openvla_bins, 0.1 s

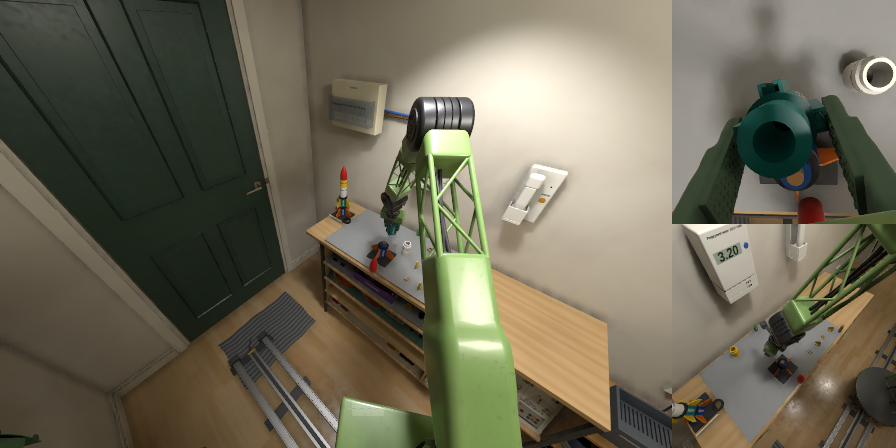R 295 16 1180, 17 55 82, 86 32 -39, 54. Base. Camera 931, 0 -78 -63

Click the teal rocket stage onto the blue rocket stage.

120 135 120 129 136 134 109 128 128 128
